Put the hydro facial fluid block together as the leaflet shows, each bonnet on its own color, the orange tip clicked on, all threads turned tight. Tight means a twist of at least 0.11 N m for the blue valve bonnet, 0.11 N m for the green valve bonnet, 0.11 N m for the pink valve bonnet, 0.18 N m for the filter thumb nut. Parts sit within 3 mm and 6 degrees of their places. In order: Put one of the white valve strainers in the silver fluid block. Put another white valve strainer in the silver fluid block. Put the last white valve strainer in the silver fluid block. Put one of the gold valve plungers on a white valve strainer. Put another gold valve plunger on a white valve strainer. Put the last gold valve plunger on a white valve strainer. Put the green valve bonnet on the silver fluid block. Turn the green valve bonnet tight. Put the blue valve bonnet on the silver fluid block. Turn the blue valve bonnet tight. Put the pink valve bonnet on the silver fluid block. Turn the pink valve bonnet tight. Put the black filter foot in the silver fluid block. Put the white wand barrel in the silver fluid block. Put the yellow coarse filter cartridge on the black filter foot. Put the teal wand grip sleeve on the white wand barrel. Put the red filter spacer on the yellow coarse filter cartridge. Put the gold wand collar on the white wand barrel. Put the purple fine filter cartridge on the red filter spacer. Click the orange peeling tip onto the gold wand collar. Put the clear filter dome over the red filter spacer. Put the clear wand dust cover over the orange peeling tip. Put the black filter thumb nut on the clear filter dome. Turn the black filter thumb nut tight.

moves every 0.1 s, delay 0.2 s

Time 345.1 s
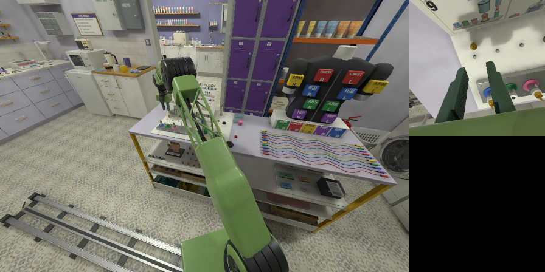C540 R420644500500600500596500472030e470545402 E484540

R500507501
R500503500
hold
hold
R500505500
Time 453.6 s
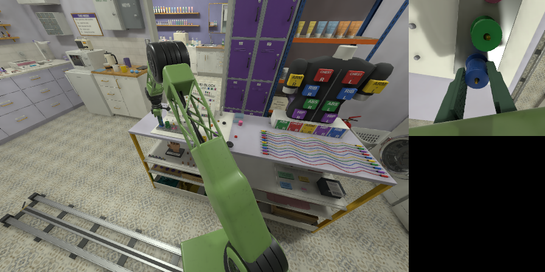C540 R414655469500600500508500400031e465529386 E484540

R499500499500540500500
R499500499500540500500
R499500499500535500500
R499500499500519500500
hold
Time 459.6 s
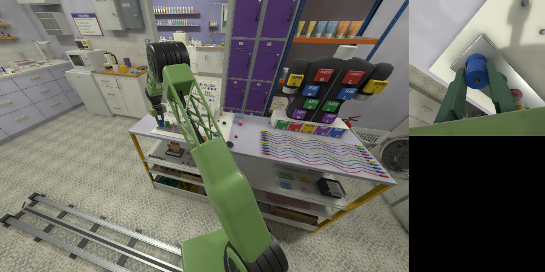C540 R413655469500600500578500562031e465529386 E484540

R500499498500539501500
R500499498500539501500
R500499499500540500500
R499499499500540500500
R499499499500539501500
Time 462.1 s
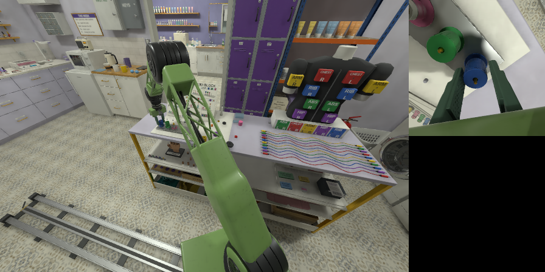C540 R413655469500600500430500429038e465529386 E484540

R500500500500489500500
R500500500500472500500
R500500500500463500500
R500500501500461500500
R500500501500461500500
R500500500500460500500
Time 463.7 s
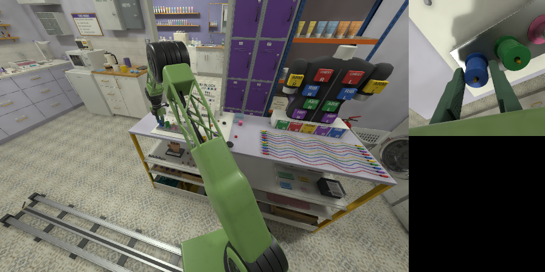C540 R413655469500600500589500455038e465529386 E484540

R500500500500461499500
R500500500500460499500
R500500500500460500500
R501500500500461500500
R500500500500461500500
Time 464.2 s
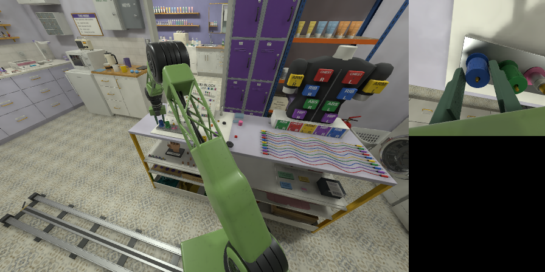C540 R413655469500600500596500530038e465529386 E484540

R499500500500460500500
R500500500500460500500
R500500500500461500500
R500500500500461499500
R500500500500460499500
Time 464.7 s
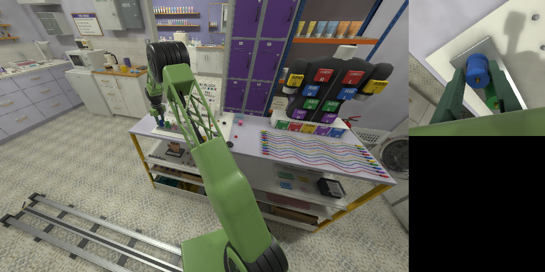C540 R413655469500600500548500588038e465529386 E484540

R500500500500460500500
R501500500500461500500
R500500500500461500500
R500500500500460500500
R500500500500461500486
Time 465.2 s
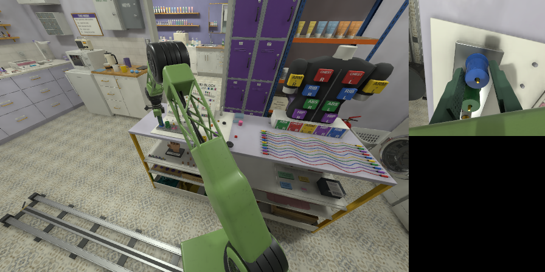C540 R413655469500600500475500597038e465529386 E484540

R500500500500474500500
hold
hold
R500500500500501500500
R500500500500513500500
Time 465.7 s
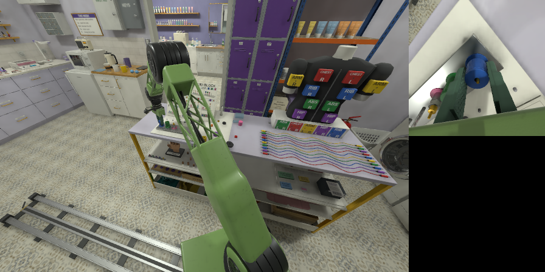C540 R413655469500600500428500570031e465529386 E484540

R500500500500530500500
R500500500500538500500
R500500500500539500500
R500500500500539500500
R500500499500539500500
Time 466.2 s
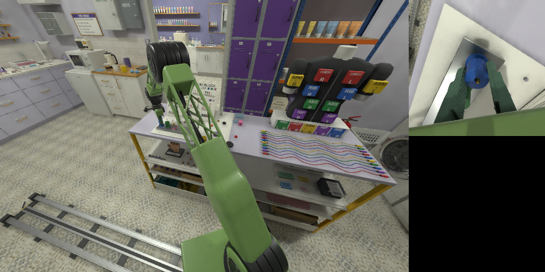C540 R413655469500600500459500591031e465529386 E484540

R500500499500539500500
R500500499500539500500
R500500499500539500500
R500500499500539500500
R500500499500539501500
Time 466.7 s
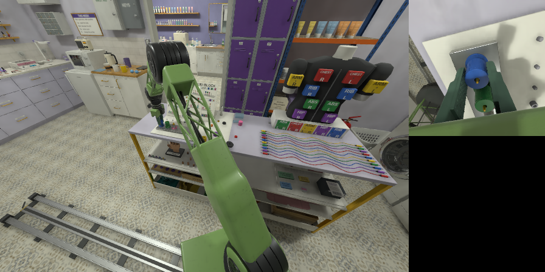C540 R413655469500600500533500594031e465530386 E484540

R500500499500539501500
R500500499500539500500
R500500499500539500500
R500500499500539500500
R500500499500539500500
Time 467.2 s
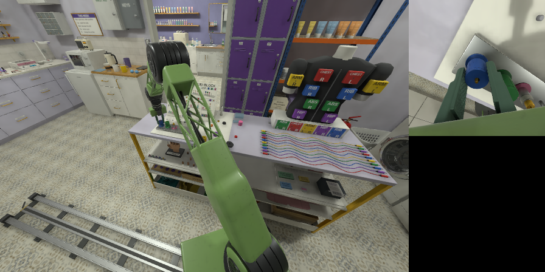C540 R413655469500600500589500546031e465530386 E484540

R499500499500539501500
R499500499500539501500
R499500499500539501500
R499500499500539501500
R499500499500539501500
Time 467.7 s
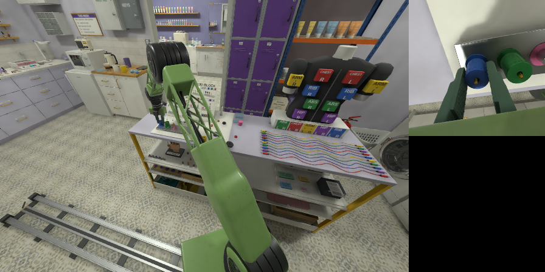C540 R414655469500600500596500473031e465530386 E484540

R499500499500540501500
R499500499500540501500
R499500499500539501500
R499500499501539501500
R499500499501539500500
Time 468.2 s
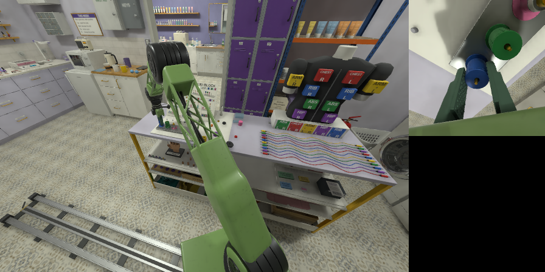C540 R414655469500600500551500414031e465530386 E484540

R499500499500539500500
R499500499500539500504
R501500499500534501500
R501500499500526501500
R500500499500515500500
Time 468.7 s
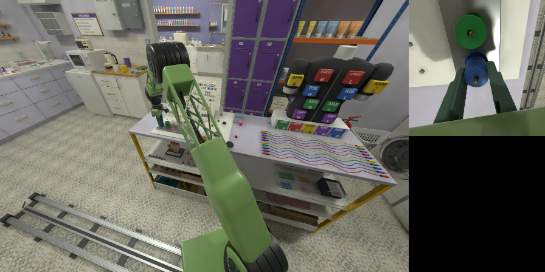C540 R413655469500600500480500402032e465530386 E484540

hold
hold
hold
hold
R500500499500501500510
R500500499500501500509
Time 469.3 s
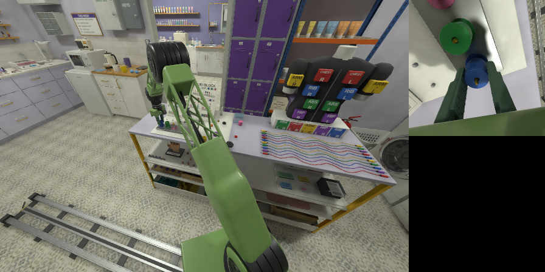C540 R413655469500600500457500410031e465530386 E484540

hold
hold
R500497501
R500492500
R500483500
R501472500
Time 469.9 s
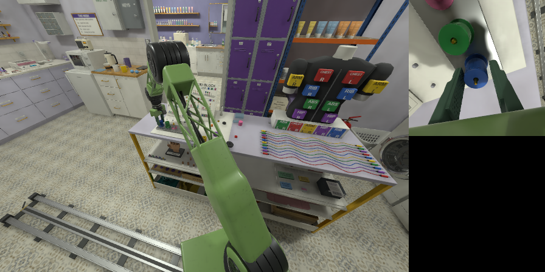C540 R413655469500600500456500410040e465529386 E484540

R504469500
R509476501
R513486502500498500508
R514495502500492500500
R516499502500486500500
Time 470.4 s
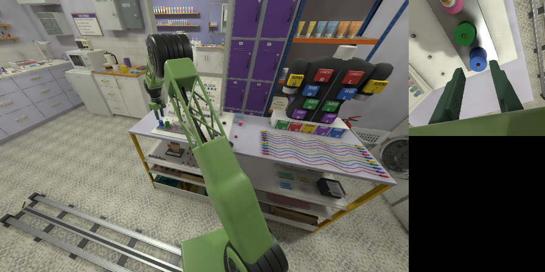C540 R415642469500600500456500410040e468523382 E484540

R524502503500483499500
R535503504500481499500
R544504505500477500500
R551505506500474500500
R552505506500474500500
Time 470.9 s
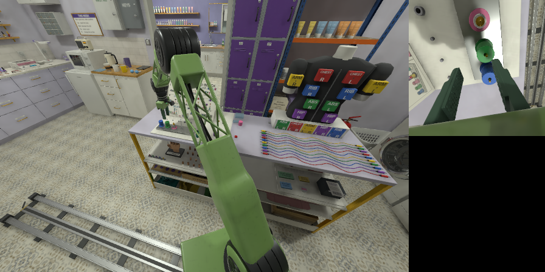C540 R428641471500600500481500402048e476520382 E484540

R552504506500473500500
R553505507500473500500
R553506506500473499500
R552505506500473499500
R550504506500474499500
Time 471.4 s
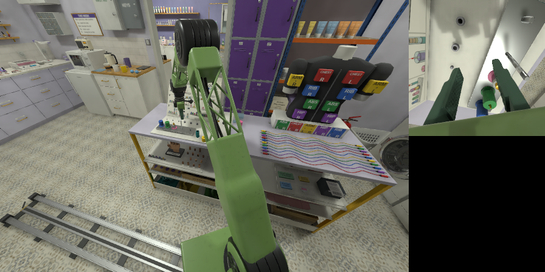C540 R457644474499600500532501405048e492515384 E484540

R545504506500477500500
R539504505500479500500
R537503505500480499500
R537503504500481499500
R536504504500482500500
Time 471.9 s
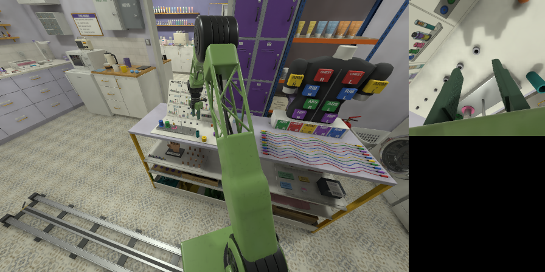C540 R483647477499600500571501430048e506513387 E484540

R536504504500482500500
R536504504500481499500
R536503504500481499500
R537504505500481500500
R537504505500481500500
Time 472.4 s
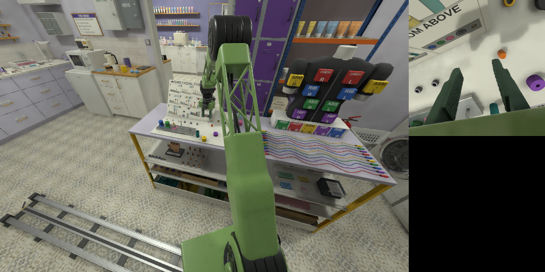C540 R503649479500600500592500460048e517513389 E484540

R536503505500482499500
R536503504500482499500
R536504504500481500500
R536504504500481500500
R535503504500482500500
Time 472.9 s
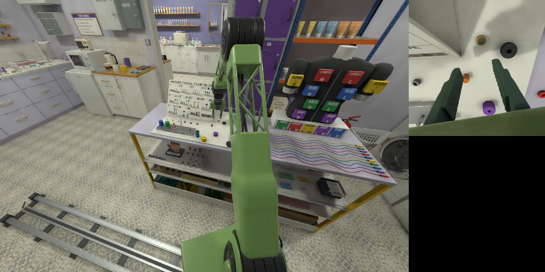C540 R524651482500600500600500495048e528514391 E484540

R532503504500484500500
R524503503500488499500
R514502502500492499500
R506500501
R502500500
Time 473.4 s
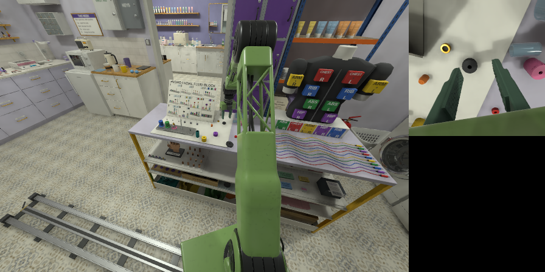C540 R541652484500600500596500527048e538516393 E484540

hold
hold
B498498499
B493489493
B486476486
